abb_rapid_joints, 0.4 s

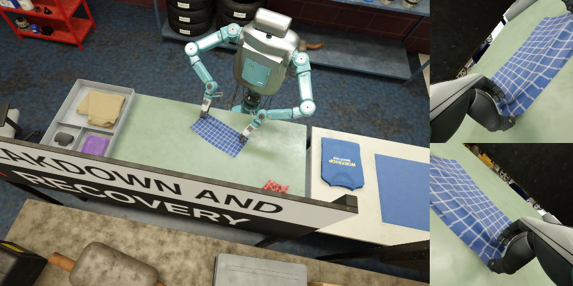R joints 68 48 -98 110 20 -59 84, 477 -195 30, 3 0 -100, 100 5 3, 44, tips 15 18 124, 21 76 125, 4 76 125. L joints 68 41 -96 103 25 -53 71, 500 144 31, 3 -1 -100, -97 25 -3, 44, tips 15 -17 124, 21 -76 125, 4 -77 125. Torso joints 355. Base. Camera 1387 331 1585, -42 -20 -89, -51 86 5
T_ROB_R: MoveAbsJ [67.7,48.0,-98.3,109.9,20.0,-59.4,83.7], vmax, fine, tool0;
T_ROB_R: g_MoveTo 43.8;
T_ROB_R: Set_thumb [14.9,17.6,124.4];
T_ROB_R: Set_index [21.1,76.4,125.5];
T_ROB_R: Set_middle [4.3,76.5,125.3];
T_ROB_L: MoveAbsJ [68.3,41.0,-96.3,102.6,25.2,-52.6,71.1], vmax, fine, tool0;
T_ROB_L: g_MoveTo 44.0;
T_ROB_L: Set_thumb [15.0,-17.3,124.2];
T_ROB_L: Set_index [21.4,-76.1,125.2];
T_ROB_L: Set_middle [4.2,-76.7,125.0];
Set_torso [354.9];
Set_base [0.0,0.0,0.0];

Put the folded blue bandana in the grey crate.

T_ROB_R: MoveAbsJ [70.6,50.0,-96.8,114.3,24.5,-62.6,81.5], vmax, fine, tool0;
T_ROB_R: g_MoveTo 44.1;
T_ROB_R: Set_thumb [15.0,17.4,124.4];
T_ROB_R: Set_index [21.0,76.2,125.4];
T_ROB_R: Set_middle [4.4,76.6,125.3];
T_ROB_L: MoveAbsJ [72.3,42.8,-96.5,107.1,28.8,-55.5,70.7], vmax, fine, tool0;
T_ROB_L: g_MoveTo 44.4;
T_ROB_L: Set_thumb [15.1,-17.0,124.2];
T_ROB_L: Set_index [21.4,-76.2,125.1];
T_ROB_L: Set_middle [4.3,-76.8,124.9];
Set_torso [356.1];
Set_base [0.1,-0.1,0.0];
